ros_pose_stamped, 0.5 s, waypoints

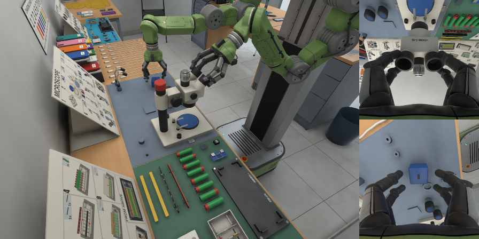R 624 -257 72, 0 1 -100, -92 39 1, 66, tips 19 -41 146, 18 41 147, -18 40 146, -18 -41 147. L 555 94 246, 77 -1 -64, 1 100 0, 75, tips 19 46 146, 18 -45 146, -18 -44 146, -18 45 146. Base. Camera 892 616 614, -31 -65 -70, -90 43 0
right_pose: {position: {x: 0.6235, y: -0.2570, z: 0.0724}, orientation: {x: -0.553, y: 0.833, z: 0.004, w: 0.001}}
right_gripper: {position: 0.0656}
right_thumb: {thumb_x: 0.0185, thumb_y: -0.0408, thumb_z: 0.1464}
right_index: {index_x: 0.0184, index_y: 0.0409, index_z: 0.1466}
right_middle: {middle_x: -0.0184, middle_y: 0.0404, middle_z: 0.1461}
right_ring: {ring_x: -0.0184, ring_y: -0.0405, ring_z: 0.1467}
left_pose: {position: {x: 0.5548, y: 0.0942, z: 0.2460}, orientation: {x: 0.007, y: 0.907, z: -0.002, w: 0.422}}
left_gripper: {position: 0.0748}
left_thumb: {thumb_x: 0.0189, thumb_y: 0.0458, thumb_z: 0.1462}
left_index: {index_x: 0.0184, index_y: -0.0451, index_z: 0.1462}
left_middle: {middle_x: -0.0184, middle_y: -0.0436, middle_z: 0.1463}
left_ring: {ring_x: -0.0184, ring_y: 0.0452, ring_z: 0.1462}
base: {forward: 0.0000, left: 0.0000, turn_left: 0.000}

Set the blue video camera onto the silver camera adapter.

right_pose: {position: {x: 0.6241, y: -0.2564, z: 0.0687}, orientation: {x: -0.773, y: 0.634, z: 0.001, w: 0.001}}
right_gripper: {position: 0.0660}
right_thumb: {thumb_x: 0.0186, thumb_y: -0.0407, thumb_z: 0.1464}
right_index: {index_x: 0.0184, index_y: 0.0412, index_z: 0.1466}
right_middle: {middle_x: -0.0184, middle_y: 0.0405, middle_z: 0.1461}
right_ring: {ring_x: -0.0184, ring_y: -0.0407, ring_z: 0.1467}
left_pose: {position: {x: 0.5546, y: 0.0940, z: 0.2462}, orientation: {x: 0.008, y: 0.906, z: -0.002, w: 0.424}}
left_gripper: {position: 0.0601}
left_thumb: {thumb_x: 0.0173, thumb_y: 0.0206, thumb_z: 0.1422}
left_index: {index_x: 0.0274, index_y: -0.0061, index_z: 0.1382}
left_middle: {middle_x: -0.0094, middle_y: -0.0057, middle_z: 0.1363}
left_ring: {ring_x: -0.0094, ring_y: 0.0062, ring_z: 0.1372}
